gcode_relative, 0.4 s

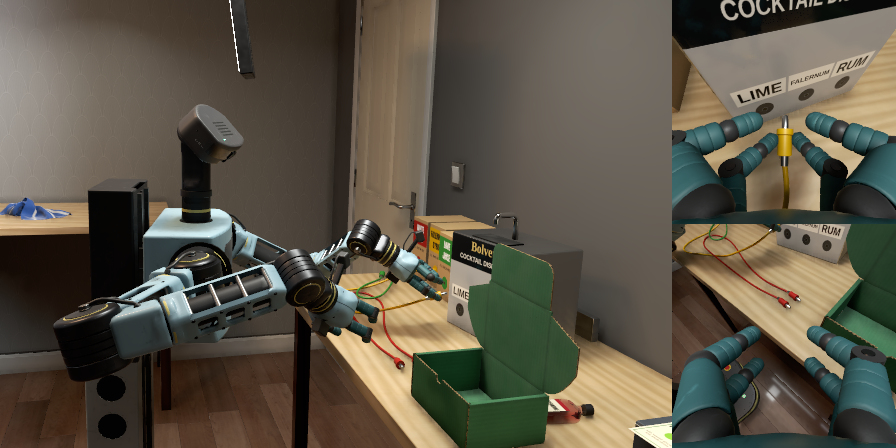R 353 -287 154, 51 64 -57, 78 -62 0, 44, tips 19 -30 131, 19 30 131, -19 30 131, -19 -30 131. L 617 82 113, 84 -8 -54, -9 -100 0, 34, tips 19 25 110, 19 -25 109, -19 -13 131, -19 15 133. Base. Camera 168 -1393 546, 13 97 -18, 99 -12 4

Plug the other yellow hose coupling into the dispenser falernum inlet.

T1 G91 G1 X0.1 Y-0.3 Z-0.1 A0.0 B0.0 C0.0 S44.0
T2 G91 G1 X12.2 Y-65.5 Z-21.5 A-0.4 B0.6 C17.5 S33.3
